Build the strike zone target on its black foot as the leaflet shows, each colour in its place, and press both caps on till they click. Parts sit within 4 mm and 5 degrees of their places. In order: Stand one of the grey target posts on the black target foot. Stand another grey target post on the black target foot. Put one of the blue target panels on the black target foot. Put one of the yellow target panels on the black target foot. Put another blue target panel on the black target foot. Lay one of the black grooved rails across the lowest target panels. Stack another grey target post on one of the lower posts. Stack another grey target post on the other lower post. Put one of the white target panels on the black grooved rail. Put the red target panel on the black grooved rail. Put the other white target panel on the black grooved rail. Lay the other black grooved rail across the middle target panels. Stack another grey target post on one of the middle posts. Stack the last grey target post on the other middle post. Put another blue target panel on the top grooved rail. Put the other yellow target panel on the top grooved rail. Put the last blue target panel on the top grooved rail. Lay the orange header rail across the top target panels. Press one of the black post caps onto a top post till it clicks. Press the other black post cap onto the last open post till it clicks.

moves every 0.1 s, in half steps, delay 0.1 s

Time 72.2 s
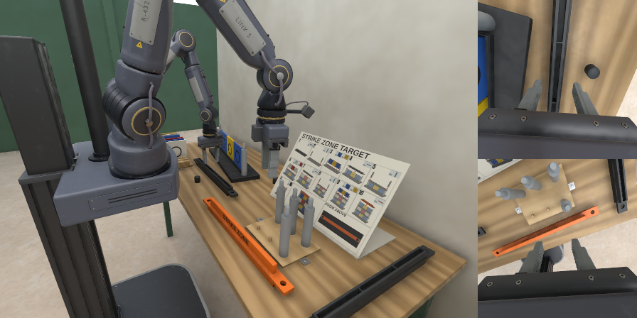C520 R523557387500600500520500402046e473439380 L470601515500600500412500452050e443469525

L501564502
L499570502
L498564501
L498548501500500500472
L500526500
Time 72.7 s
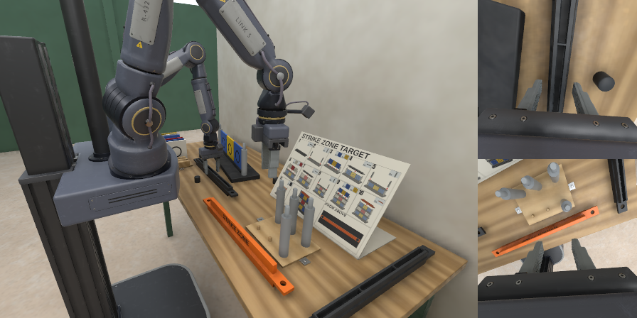C520 R523557387500600500520500402046e473439380 L470617515500600500412500452050e456483523

L498510499
hold
L498500499
hold
hold
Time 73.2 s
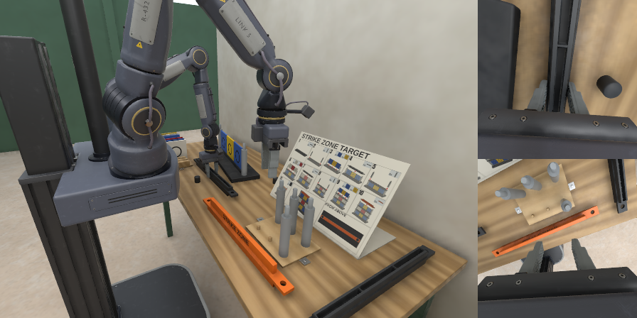C520 R523557387500600500520500402046e473439380 L470619515500600500412500452032e457484522

hold
R511518495500490500500 L498472501
R526540488500480500500 L500440506
R542562481500470500500 L506410521500502500500
R550574479499466498500 L512394540500504500500
R542566481499470498500 L517396564500506500500
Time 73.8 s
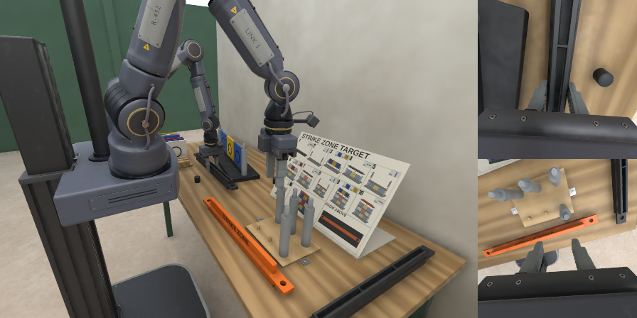C520 R530567385499600500536500407046e487446384 L471606518500600500412500453032e443472528

R530546487499476498500 L522408581499508498500
R515522494 L524416589499508498500
L525418593500508500500
L527418596500510500500
R498498499500500500500 L526420595500510500500
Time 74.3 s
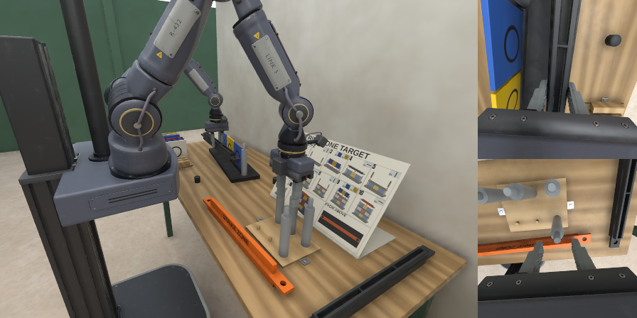C520 R536576383500600500548500412046e494450384 L477583540500600500408500460032e423466537

R499498498 L528424594500510500500
L526438586502508499500
L518480561502506499500
L506524527
L500530508
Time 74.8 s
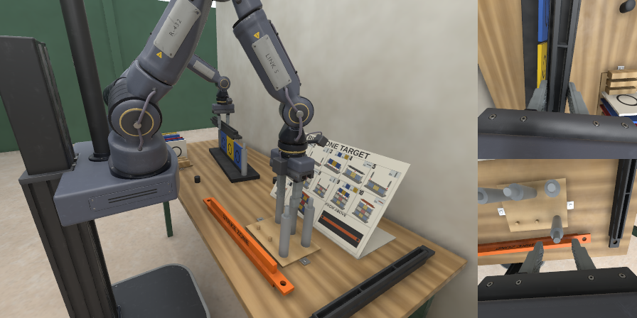C520 R536575383500600500548500412046e494450384 L483569560500600499406500466032e420468540

L500510500
hold
hold
hold
hold
L516498506
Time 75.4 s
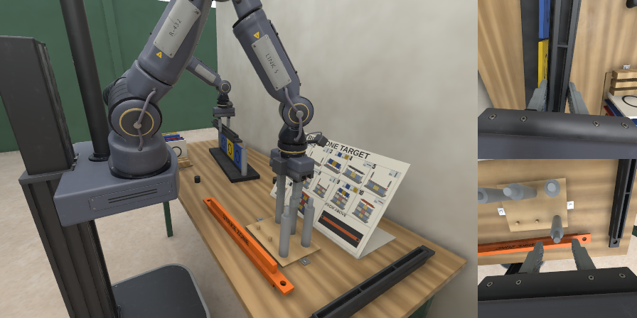C520 R536575383500600500548500412046e494450384 L483574561500600500406500467032e422470541

L533500511
L539504513
L533504511
L518502505
L506498500
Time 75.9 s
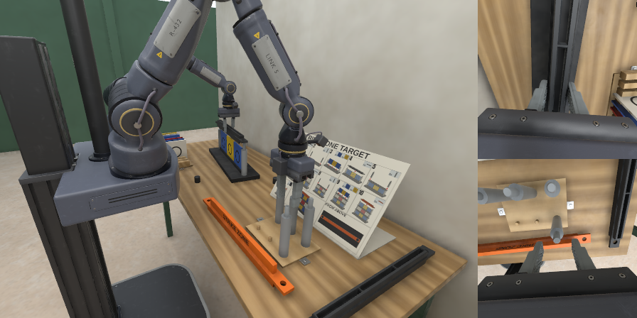C520 R536575383500600500548500412046e494450384 L491575564500600500406499467032e427475542

hold
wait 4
L496496499
hold
hold
hold
